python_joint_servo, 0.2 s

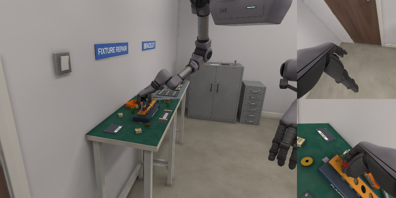R joints -33 13 97 -31 -40 69, 267 -407 74, 5 -4 -100, 76 -64 6, 8, tips 15 35 124, 21 59 125, 5 57 126, -11 40 62, -27 38 56. L joints -20 22 121 13 -63 12, 381 348 206, 0 0 -100, -100 0 0, 96, tips 15 12 123, 26 -105 124, 5 -106 125, -16 -106 122, -40 -102 103. Torso joints 680. Base. Camera 924 469 476, -59 -75 -30, -79 62 1
right.servo_j([-0.575, 0.227, 1.701, -0.533, -0.702, 1.211])
right.gripper.move(0.008)
right.move_thumb(0.015, 0.035, 0.124)
right.move_index(0.021, 0.059, 0.125)
right.move_middle(0.005, 0.057, 0.126)
right.move_ring(-0.011, 0.040, 0.062)
right.move_little(-0.027, 0.038, 0.056)
left.servo_j([-0.345, 0.382, 2.112, 0.232, -1.099, 0.217])
left.gripper.move(0.096)
left.move_thumb(0.015, 0.012, 0.123)
left.move_index(0.026, -0.105, 0.124)
left.move_middle(0.005, -0.106, 0.125)
left.move_ring(-0.016, -0.106, 0.122)
left.move_little(-0.040, -0.102, 0.103)
torso.move(0.680)
base.move(0.000, 0.000, 0.000)

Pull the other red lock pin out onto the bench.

right.servo_j([-0.596, 0.239, 1.780, -0.499, -0.753, 1.178])
right.gripper.move(0.000)
right.move_thumb(0.017, 0.058, 0.115)
right.move_index(0.020, 0.045, 0.120)
right.move_middle(0.005, 0.043, 0.119)
right.move_ring(-0.011, 0.040, 0.059)
right.move_little(-0.027, 0.038, 0.055)
left.servo_j([-0.345, 0.382, 2.110, 0.231, -1.097, 0.217])
